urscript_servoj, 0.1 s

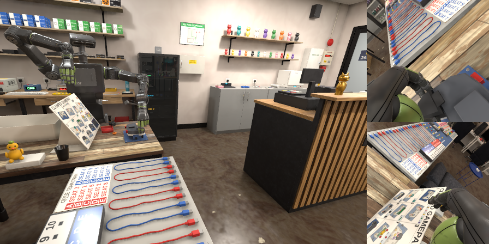R joints 142 24 -114 116 96 -69 87, 425 -44 1106, 0 0 -100, 100 0 0, 96, tips 15 -12 123, 21 106 124, 4 106 125, -13 107 122, -28 104 102. L joints 82 47 -104 65 85 -34 14, 640 339 805, 0 0 -100, -98 17 0, 36, tips 14 -21 124, 24 -74 126, 6 -71 126, -10 -43 56, -22 -42 51. Torso joints 379. Base. Camera 1747 138 1244, -86 40 -32, 41 91 4
servoj([2.4861, 0.4227, -1.9860, 2.0190, 1.6697, -1.1972, 1.5261]) # right
rq_move(0) # right
set_thumb([0.015, -0.012, 0.123]) # right
set_index([0.021, 0.106, 0.124]) # right
set_middle([0.004, 0.106, 0.125]) # right
set_ring([-0.013, 0.107, 0.122]) # right
set_little([-0.028, 0.104, 0.102]) # right
servoj([1.4360, 0.8162, -1.8109, 1.1327, 1.4751, -0.5920, 0.2422]) # left
rq_move(159) # left
set_thumb([0.014, -0.021, 0.124]) # left
set_index([0.024, -0.074, 0.126]) # left
set_middle([0.006, -0.071, 0.126]) # left
set_ring([-0.010, -0.043, 0.056]) # left
set_little([-0.022, -0.042, 0.051]) # left
set_torso([0.379])
set_base([0.000, 0.000, 0.0000])

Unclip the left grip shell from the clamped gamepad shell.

servoj([2.4889, 0.4247, -1.9851, 2.0238, 1.6700, -1.1979, 1.5290]) # right
servoj([1.4504, 0.8264, -1.8088, 1.1520, 1.4685, -0.6048, 0.2521]) # left
rq_move(199) # left
set_thumb([0.016, -0.045, 0.118]) # left
set_index([0.022, -0.058, 0.122]) # left
set_middle([0.006, -0.058, 0.121]) # left
set_ring([-0.011, -0.042, 0.056]) # left
set_little([-0.021, -0.041, 0.051]) # left
set_base([0.000, 0.000, 0.0001])
